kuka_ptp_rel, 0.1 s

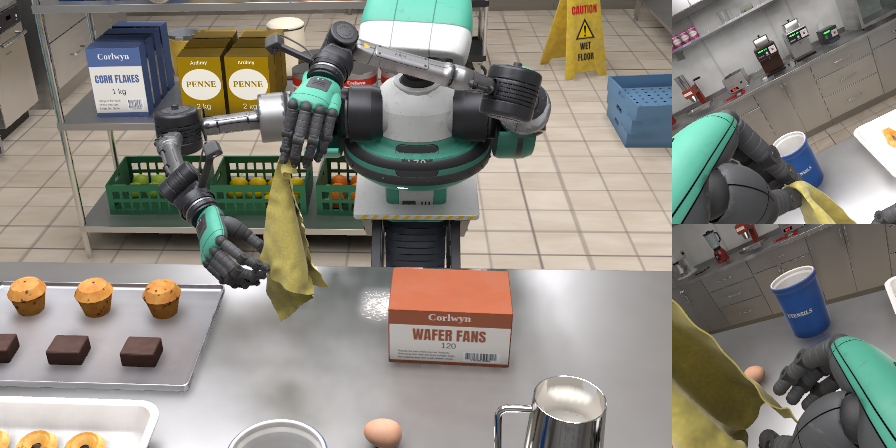R joints 92 79 -78 100 126 -33 30, 584 -248 183, 13 86 -49, 99 -12 4, 31, tips 15 24 124, 21 70 125, 4 70 125, -13 71 122, -28 73 109. L joints 125 -6 -77 66 55 -78 76, 571 -198 364, 41 -26 -87, -90 0 -43, 0, tips 15 -39 125, 22 -50 126, 4 -50 126, -13 -47 122, -27 -49 109. Torso joints 218. Camera 1702 -12 872, -87 -9 -48, -8 100 -4

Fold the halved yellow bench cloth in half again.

R: GRIP(26.0)
R: SET_thumb({thumb_x -0.1, thumb_y 2.7, thumb_z 0.0})
R: SET_index({index_x 0.0, index_y -2.0, index_z 0.0})
R: SET_middle({middle_x 0.0, middle_y -2.5, middle_z 0.0})
R: SET_ring({ring_x 0.0, ring_y -3.0, ring_z 0.0})
R: SET_little({little_x 0.0, little_y -2.4, little_z 0.0})
